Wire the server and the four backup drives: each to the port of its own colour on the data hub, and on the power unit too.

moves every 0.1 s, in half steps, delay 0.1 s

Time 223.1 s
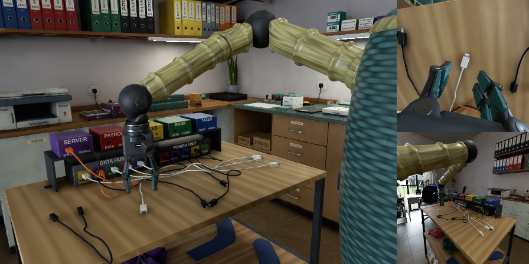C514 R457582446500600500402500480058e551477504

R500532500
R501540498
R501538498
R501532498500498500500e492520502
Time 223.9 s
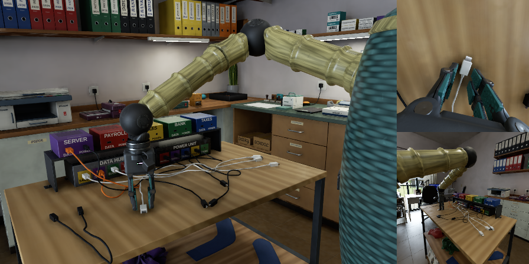C514 R457595446500600500402500479032e548483504

R500504500
R500502500500500500468
hold
hold
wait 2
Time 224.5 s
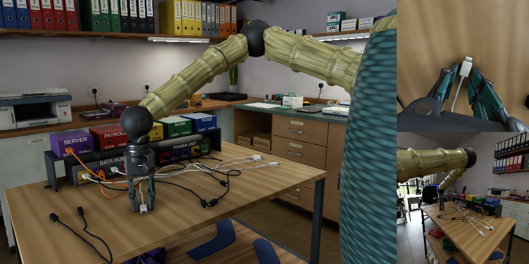C514 R457596446500600500402500479032e547484504

hold
hold
hold
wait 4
R501478498
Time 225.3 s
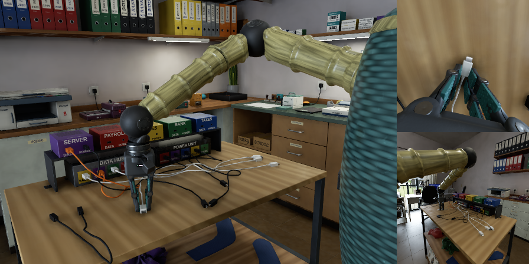C514 R457596446500600500402500479017e547484504

R501456498
R500440500e518474501
R500434500500504500500e521474503
R502434508500518500500
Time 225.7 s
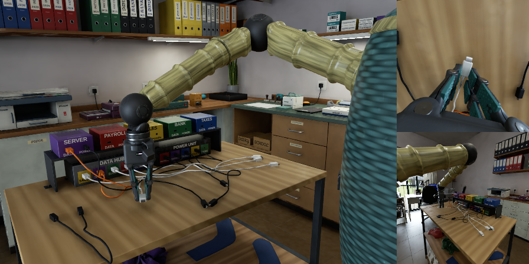C514 R457586446500600500402500480017e550480504

R504438518500534500500
R507450529500552500500
R509466537500568500500e529470502
R512480541500576500500e528476504
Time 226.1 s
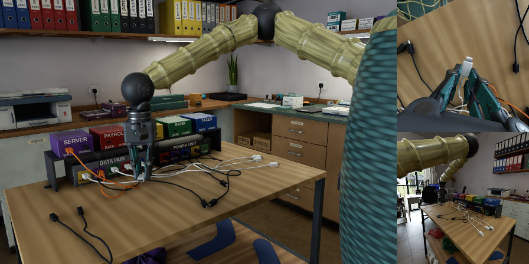C514 R459574451499600500401499511017e556471504

R512488541501576498500e523476499
R510492540501576498500e520476497
R510494540500576500500e520476497
R510494540500576500500e520474497
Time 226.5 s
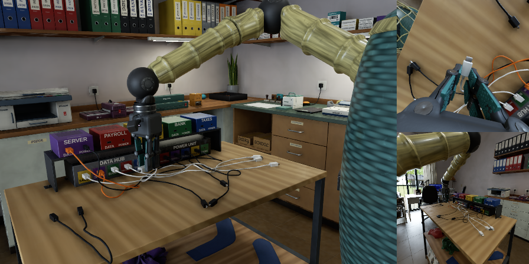C514 R461572460500600500424500565017e561466504

R512494541501576498500e518476496
R510488540501576498500e518472492
R510486540503576499500e519470490
R510480540502576501500e521470491
